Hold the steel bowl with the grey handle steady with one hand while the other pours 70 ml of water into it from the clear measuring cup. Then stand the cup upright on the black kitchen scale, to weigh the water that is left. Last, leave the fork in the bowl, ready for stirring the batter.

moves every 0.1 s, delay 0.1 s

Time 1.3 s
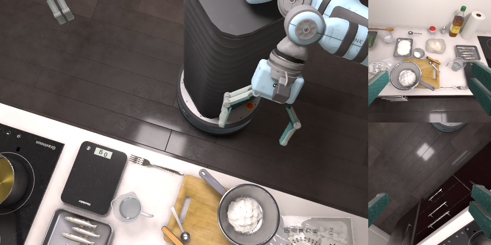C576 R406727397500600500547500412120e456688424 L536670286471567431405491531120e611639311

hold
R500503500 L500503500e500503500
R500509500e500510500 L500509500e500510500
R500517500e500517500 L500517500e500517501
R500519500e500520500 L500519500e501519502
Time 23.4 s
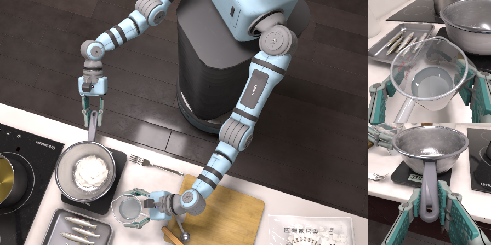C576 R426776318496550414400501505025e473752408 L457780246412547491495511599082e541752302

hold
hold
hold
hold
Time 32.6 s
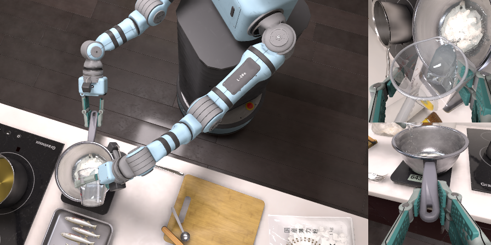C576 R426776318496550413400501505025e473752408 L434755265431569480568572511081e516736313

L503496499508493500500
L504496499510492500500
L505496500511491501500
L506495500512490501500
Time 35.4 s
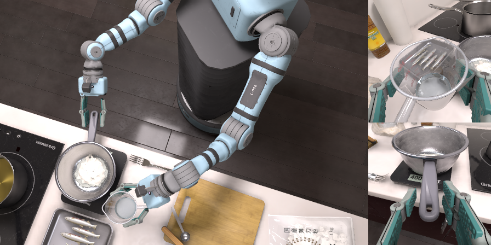C576 R426776318496550413400501505043e473752408 L457758246421547460461512591081e543760305

L500537500500499500500
L500534501
L501531501
L501523500
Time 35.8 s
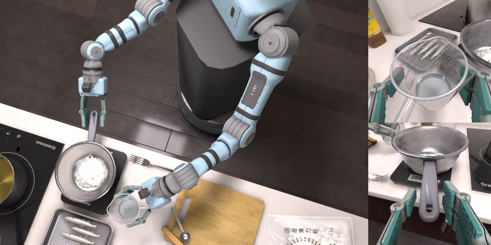C576 R426776318496550413400501505043e473752408 L457771246421546459460511591081e545764307

L501517500
L501510501
L500505501
L500502501
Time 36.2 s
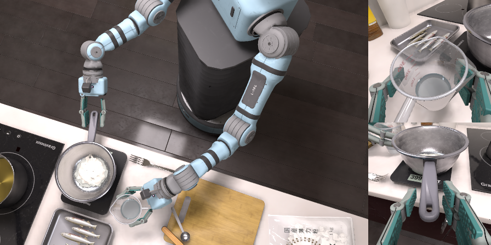C576 R426776318496550413400501505043e473752408 L458779246421546459460511591081e546767309

hold
hold
hold
hold
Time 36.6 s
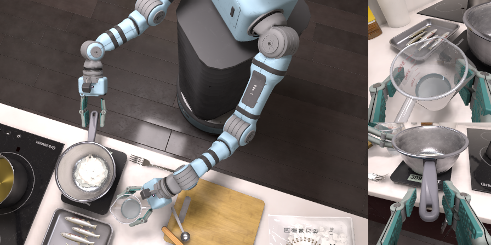C576 R426776318496550413400501505043e473752408 L457780246421546459460511591081e546767309

hold
L500498501
hold
hold
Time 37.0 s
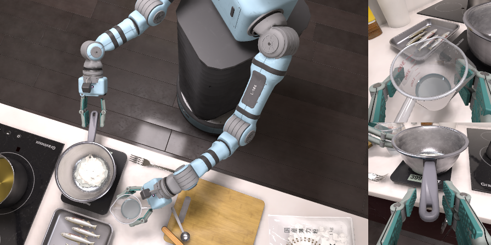C576 R426776318496550413400501505043e473752408 L457780246421546459460511591081e546767309

hold
R500498504 L500500500
R501495508 L500501500500500500522
R501492515
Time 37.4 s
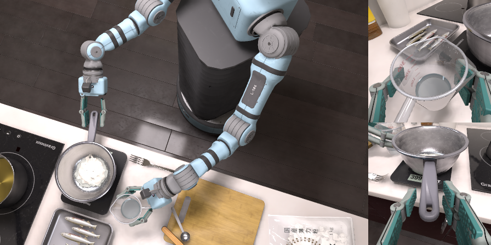C576 R426776319496550413400501506043e473752408 L457780246421546459460511591081e546767309

R501488520 L501500501
R500484526
R500482529500500500516 L501499501
R497479533 L504497502
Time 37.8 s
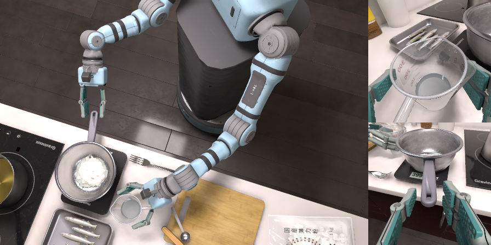C576 R426771327495550413400500506043e475759412 L458780246421546459460511591104e546767309

R495477533 L509495505
R493477532 L516491508
R493480528 L522487511
R495484521 L526485513
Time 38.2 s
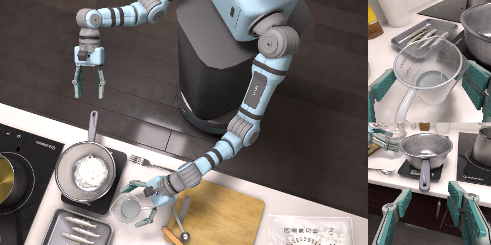C576 R424762340494550414400500507059e472763418 L461778248421546459460512591104e551768309

R497489513 L525485513
R499494506 L519489510
R499498502 L512494506
L505497503
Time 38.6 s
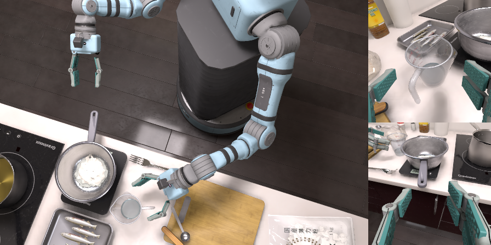C576 R422757347495550414400500506059e469762421 L471772253421546459459512591104e563769306

L501499501
hold
hold
L501499500
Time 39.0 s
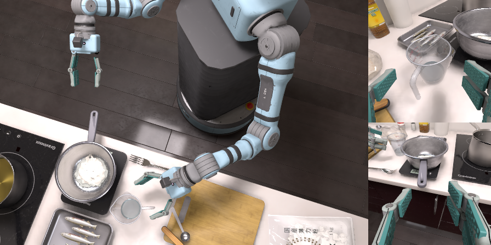C576 R422757347495550414400500506059e468762422 L472771254421546459460512591104e565768306

R501496500e499496500 L500496500e501496499
R500489500e499489500 L500489500e500490500
R500482501e499482500 L500482500e500482500
R500477501e499477500 L500476501e500478499
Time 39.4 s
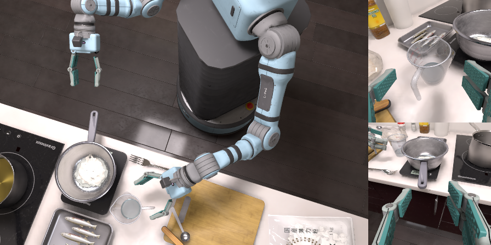C576 R422755347495550414400500506059e468760421 L472769254421546459460511591104e565766305

R501472501e498474499 L500471501e500475498
R500474500e499475499 L500474500e500476499
R500477500e499477500 L500477500e500477500
R500479500e500478500 L500479500e501478500
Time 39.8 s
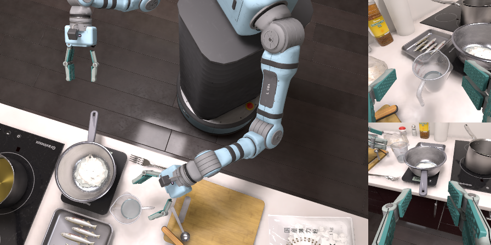C576 R422745347495550414400500506059e468750421 L472759254421546459460512591104e565756305

R500478500e500478500 L500479500e501478500
R500478500e500477500 L500478500e501478500
R500477500e499477500 L500477501e500478500
R500478501e500478500 L500477501e501478500
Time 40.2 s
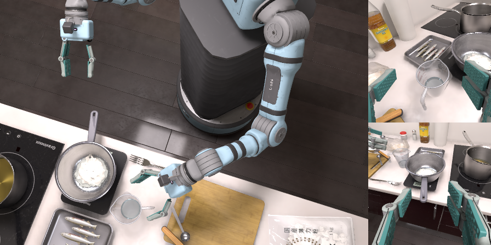C576 R422735347495550414400500506059e468741421 L472749254421546459460511591104e565747305

R500481501e500479501 L500480500e501479501
R501486500e502483501 L500486500e502482502
hold
hold
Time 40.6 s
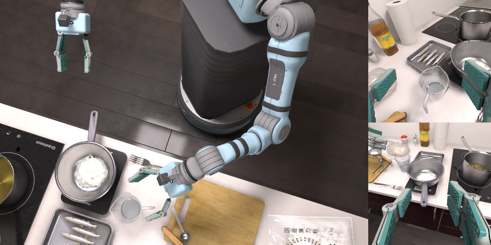C576 R422727347495550414400500506059e468732421 L472741254421546459460511591104e565738305

hold
hold
hold
R500499501 L499499502500502501500
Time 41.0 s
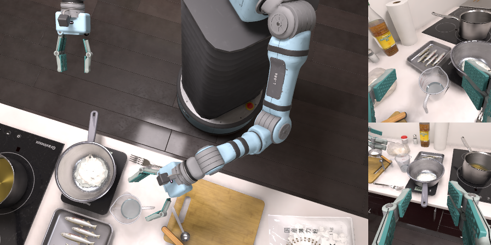C576 R422727347495550414400500506059e468732421 L472741254421546459460511591104e565738306

L498501503499504503500
L495503506498506506500
L492505509497508509500
L491505510497509513500
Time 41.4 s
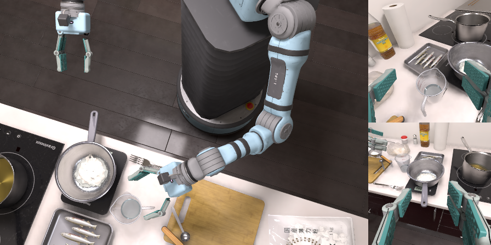C576 R422727347495550414400500506059e468732422 L471742255417542463464511593104e567738306

L491505511498507516500
L492505510499503518500
L492504509500500518460
L493504508502497518460
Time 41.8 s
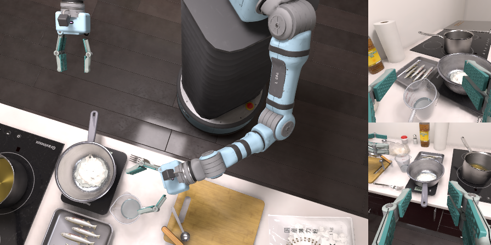C576 R422727347495550414400500506059e468732422 L467744259407523470471507595104e569743310

L494504507503494517460
L494505507504492517460
L495504506505491515470
L495505506507489514500
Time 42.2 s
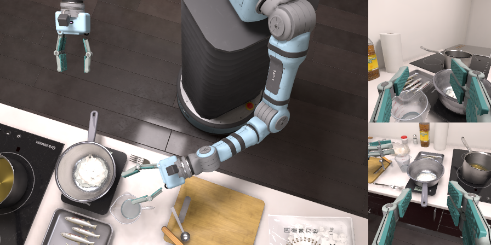C576 R422727347495550414400500506059e468732421 L464746262407501463463495593058e567750317

L495503506507489513500
L495503506508488512500
L496505505509488511500e483510524
L496505505510487509500
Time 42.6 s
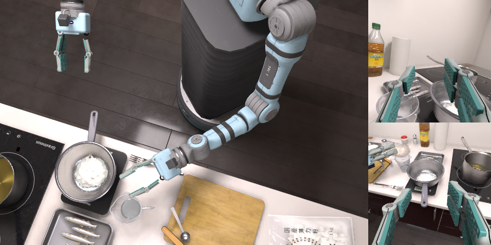C576 R422727347495550414400500506059e468731422 L462748264415488449452478585048e561755327

L495508504511487508500
L495504505512487507500
L495505506512487505500
L495506506513487504500
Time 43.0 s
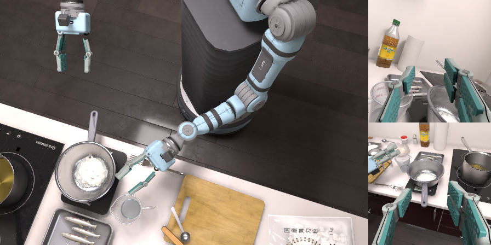C576 R422727347495550414400500506059e468732422 L461750266428487432441459570048e554759336

L495506505514488502500
L495507506515488500500
L495507507515490498500
L494508507516492497500
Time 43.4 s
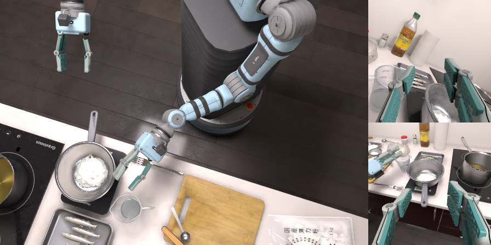C576 R422727347495550414400500506059e468732422 L458753268442500419432445548048e544759344

L494508507517493495500
L493508508516495492500
L493508509516498490500
L494507508514500491500
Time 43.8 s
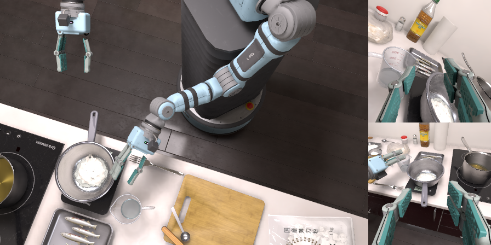C576 R422727347495550414400500506059e468732422 L456756271451524416424442528048e536756347

L495506508512502492500
L496504506508502494500
L497501504505502496500
L499500502503501498500
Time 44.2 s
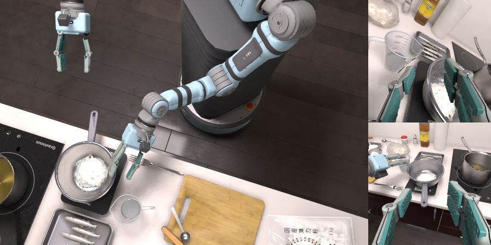C576 R422727347495550414400500506059e468732422 L453759275454543422417447519048e530752346

hold
L500500500
hold
hold
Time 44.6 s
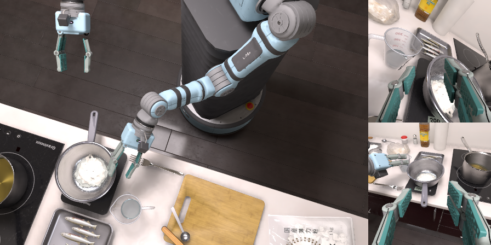C576 R422727347495550414400500506059e468732422 L453759275454546424417448519048e530752345

L498503499
L496507497
L492512495
L489516495499499499500
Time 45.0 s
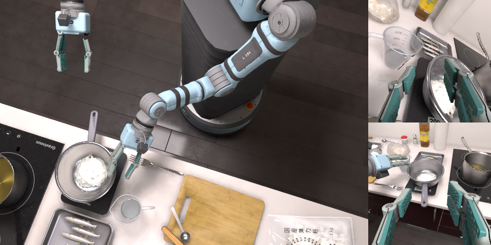C576 R422727347495550414400500506059e468732422 L452761275454546424417448519048e530752345

L487519494
L486520494
L488518495
L491514496
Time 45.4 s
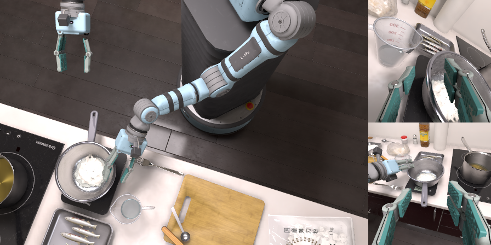C576 R422727347495550414400500506059e468732422 L447768272456545422416449518048e526748343

L494510497
L496507498
hold
hold
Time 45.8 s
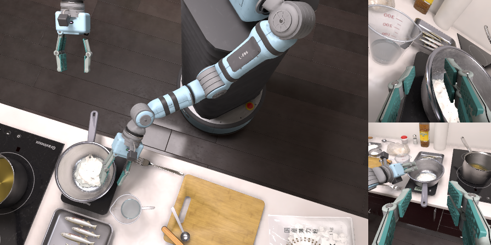C576 R422727347495550414400500506059e468732422 L444773270456545423416449518048e523746342

hold
L500500501500500500460
L500500500500500500460
L500500500500500500460
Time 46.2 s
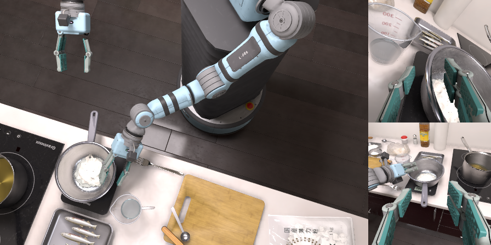C576 R422727347495550414400500506059e468732422 L444773270456545423416449518045e523745342

L500500500500500500469
hold
hold
hold
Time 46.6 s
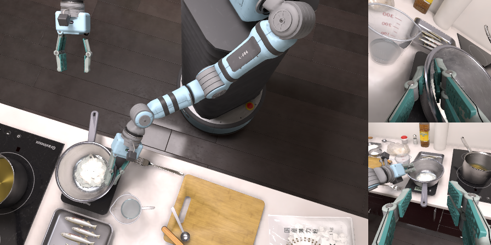C576 R422727347495550414400500506059e468731422 L444773270456545423416449518013e523745342

hold
hold
hold
L502498500
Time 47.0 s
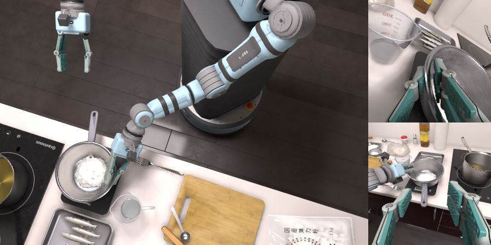C576 R422727347495550414400500506059e468732422 L444773270456545422416449518013e523745342

L503494500
L506487499501499500500
L510480499500498501500
L517474499500496502500
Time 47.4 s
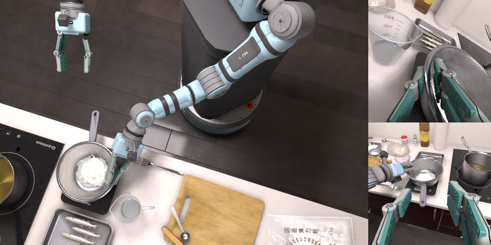C576 R422727347495550414400501506059e468732422 L445771270456546423415450518013e524746342

L524469498499495502500
L530465496499493502500
L536464495499492502500
L540466494499491502500
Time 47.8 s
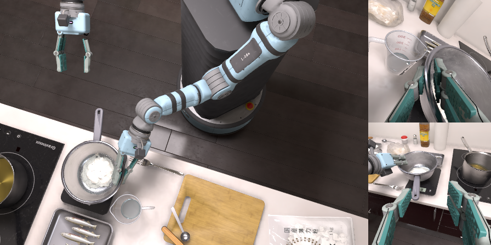C576 R422727347495550413400501506059e468731422 L454760270460546421415450514013e528750342

L543470494499490501500
L546476493499489501500
L549482493499489501500
L552489493500488501500
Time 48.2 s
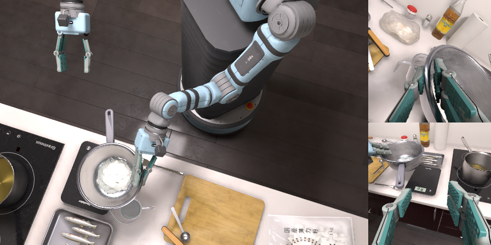C576 R422727347495550413400501506059e468731422 L471748268469546417414450504013e535753340

L554495492500487501500
L556497492499487501500
L556498492499487501500
L556498493500487501500
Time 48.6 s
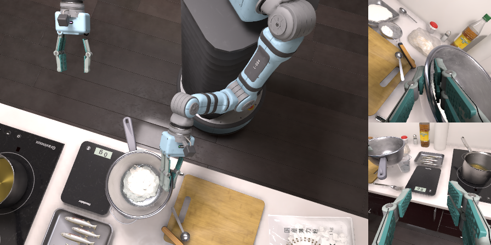C576 R422727347495550413400501506059e468731422 L493746265482546413414449491013e548756334

L556498493500487501500
L556499493499487501500
L556500492499487500500
L553502492500488500500
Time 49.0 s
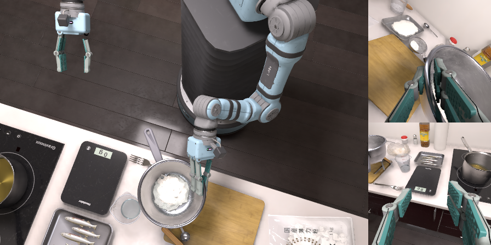C576 R422727347495550413400501506059e468731422 L516746262496545411417449478013e566755325

L550506493500488501500
L546511494499489501500
L543516495500490500500
L541519495500491500500
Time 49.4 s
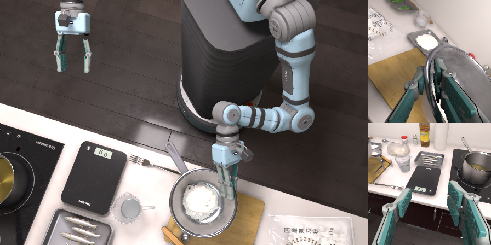C576 R422727347495550414400500506059e468731422 L537749259510545411421449466013e588745315

L540520495500491501500
L540521495500491501500
L538521495500491501500
L535522496500492501500
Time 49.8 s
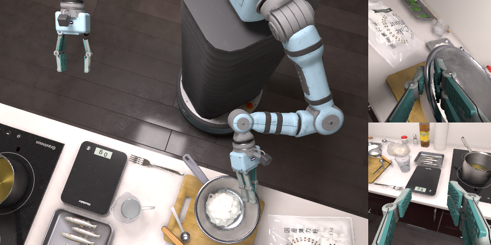C576 R422727347495550414400500506059e468731422 L554758257520545413426449457013e602732311

L531522497500493501500
L523521498500494501500
L515519499500496501500
L507516500500498501500
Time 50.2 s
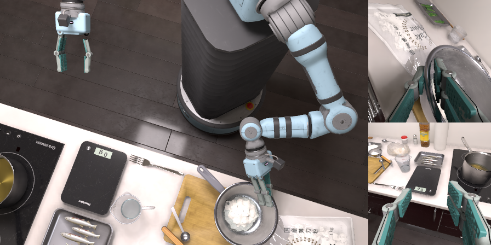C576 R422727347495550414400500506059e468731422 L567768255529545415430449449013e608727311

L501512501
L499507502
L499504502500501501534
L500502501
